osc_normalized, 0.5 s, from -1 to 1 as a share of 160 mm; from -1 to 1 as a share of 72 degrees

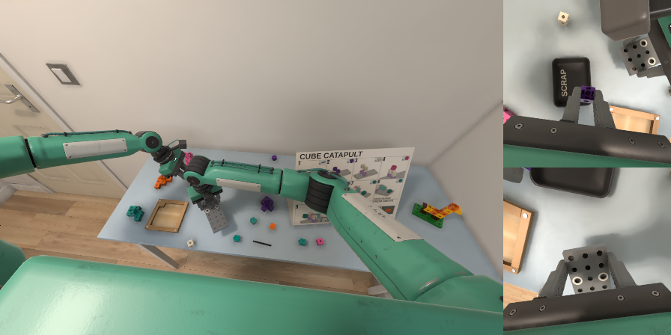R 461 212 845, 0 1 -100, 57 -82 -1, 59. L 547 307 893, 2 -45 -89, -100 -4 -1, 19. Base. Head 6 50. Camera 132 12 1486, 64 7 -77, 11 -99 0

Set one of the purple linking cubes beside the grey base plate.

[0.003, 0.052, -0.113, 0.003, -0.010, 0.422, 0.10, 0.000, 0.000, 0.000, 0.000, 0.000, 0.000, 1.00, 0.000, 0.000, 0.000, 0.000, 0.000]
